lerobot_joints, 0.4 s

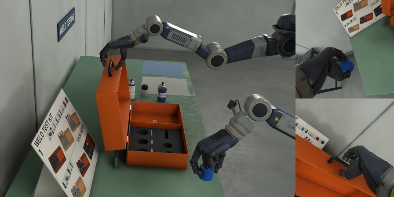R joints -4 80 -11 32 2 -59 12, 807 -122 337, 26 0 -97, 97 0 26, 36, tips 15 21 124, 22 72 125, 4 72 125, -13 73 121, -28 75 109. L joints 83 59 -72 105 49 -78 20, 474 404 212, 0 0 -100, -98 -18 0, 37, tips 15 -20 124, 24 -72 125, 6 -72 125, -10 -43 56, -22 -42 51. Torso joints 636. Base. Camera 696 1342 837, -3 -92 -40, -100 0 7
{"right_j1.pos": -4.2, "right_j2.pos": 79.9, "right_j3.pos": -11.4, "right_j4.pos": 31.5, "right_j5.pos": 2.4, "right_j6.pos": -59.4, "right_j7.pos": 11.5, "right_grip.pos": 38, "right_thumb_x.pos": 15.1, "right_thumb_y.pos": 21.0, "right_thumb_z.pos": 124.1, "right_index_x.pos": 21.5, "right_index_y.pos": 72.3, "right_index_z.pos": 125.0, "right_middle_x.pos": 3.9, "right_middle_y.pos": 72.2, "right_middle_z.pos": 124.9, "right_ring_x.pos": -12.7, "right_ring_y.pos": 72.5, "right_ring_z.pos": 121.2, "right_little_x.pos": -27.6, "right_little_y.pos": 74.8, "right_little_z.pos": 109.2, "left_j1.pos": 83.3, "left_j2.pos": 59.1, "left_j3.pos": -72.1, "left_j4.pos": 104.5, "left_j5.pos": 49.4, "left_j6.pos": -77.6, "left_j7.pos": 19.9, "left_grip.pos": 38, "left_thumb_x.pos": 14.7, "left_thumb_y.pos": -20.2, "left_thumb_z.pos": 124.2, "left_index_x.pos": 23.5, "left_index_y.pos": -72.0, "left_index_z.pos": 125.4, "left_middle_x.pos": 6.0, "left_middle_y.pos": -71.7, "left_middle_z.pos": 125.3, "left_ring_x.pos": -10.1, "left_ring_y.pos": -42.8, "left_ring_z.pos": 55.6, "left_little_x.pos": -22.1, "left_little_y.pos": -42.2, "left_little_z.pos": 50.7, "t1.pos": 635.6, "forward.pos": 0.0, "left.pos": 0.0, "turn_left.pos": 0.0}

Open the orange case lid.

{"right_j1.pos": -4.0, "right_j2.pos": 80.8, "right_j3.pos": -11.3, "right_j4.pos": 33.3, "right_j5.pos": 2.6, "right_j6.pos": -62.0, "right_j7.pos": 11.2, "right_grip.pos": 49, "right_thumb_x.pos": 15.1, "right_thumb_y.pos": 12.0, "right_thumb_z.pos": 124.1, "right_index_x.pos": 20.5, "right_index_y.pos": 81.3, "right_index_z.pos": 125.0, "right_middle_x.pos": 3.9, "right_middle_y.pos": 81.7, "right_middle_z.pos": 124.9, "right_ring_x.pos": -12.7, "right_ring_y.pos": 82.0, "right_ring_z.pos": 121.2, "right_little_x.pos": -27.6, "right_little_y.pos": 84.3, "right_little_z.pos": 109.2, "left_j1.pos": 83.4, "left_j2.pos": 59.1, "left_j3.pos": -72.1, "left_j4.pos": 104.6, "left_j5.pos": 49.4, "left_j6.pos": -77.6, "left_j7.pos": 19.9, "left_grip.pos": 23, "left_thumb_x.pos": 14.9, "left_thumb_y.pos": -33.5, "left_thumb_z.pos": 121.3, "left_index_x.pos": 22.8, "left_index_y.pos": -63.9, "left_index_z.pos": 123.4, "left_middle_x.pos": 6.0, "left_middle_y.pos": -65.1, "left_middle_z.pos": 122.8, "left_ring_x.pos": -10.6, "left_ring_y.pos": -42.4, "left_ring_z.pos": 56.0, "left_little_x.pos": -21.7, "left_little_y.pos": -42.2, "left_little_z.pos": 50.7, "t1.pos": 635.7, "forward.pos": -0.1, "left.pos": 0.1, "turn_left.pos": 0.0}
